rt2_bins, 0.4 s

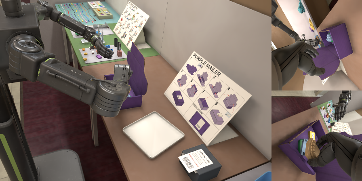R 478 -71 118, 35 0 -93, -1 100 -1, 45, tips 13 9 105, 17 67 105, 3 67 105, -11 60 102, -24 62 92. L 497 216 170, 81 -48 -35, 51 86 0, 44, tips 13 -11 105, 18 -67 105, 3 -68 106, -11 -69 103, -23 -69 92. Base. Camera 134 -950 807, 34 73 -59, 92 -38 6

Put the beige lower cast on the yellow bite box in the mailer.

0 140 198 126 128 127 118 159 128 128 128 128 128 128 128 128 128 128 128 128 128 128 128 128 128 128 128 128 128 116 128 128 128 128 128 128 128 128 128 128 128 128 128 128 128 128 128 128
